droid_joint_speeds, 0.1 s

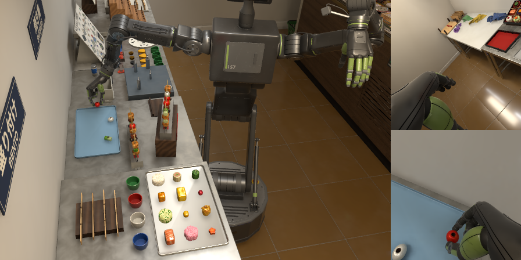R joints -12 103 -107 88 110 61 72, 32 -694 60, 39 14 -91, 33 -94 0, 10, tips 15 29 125, 15 64 126, 7 43 69, -10 41 61, -21 40 56. L joints 132 51 -86 85 92 -98 34, 481 289 554, 0 0 -100, -100 0 0, 96, tips 15 12 123, 21 -106 124, 4 -106 125, -13 -107 122, -28 -104 102. Torso joints 464. Base. Camera 1566 -160 1161, -78 -2 -63, -5 100 3

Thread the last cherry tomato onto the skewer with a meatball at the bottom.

[-0.01, 0.42, 0.36, 0.32, -0.71, -0.06, -0.35, 1.00, 0.000, 0.000, 0.000, 0.000, 0.000, 0.000, 0.000, 0.000, 0.000, 0.000, 0.000, 0.000, 0.000, 0.000, 0.000, 0.00, 0.00, 0.00, 0.00, 0.00, 0.00, 0.01, 0.00, 0.000, 0.000, 0.000, 0.000, 0.000, 0.000, 0.000, 0.000, 0.000, 0.000, 0.000, 0.000, 0.000, 0.000, 0.000, 0.000, 0.000, 0.000, 0.00]
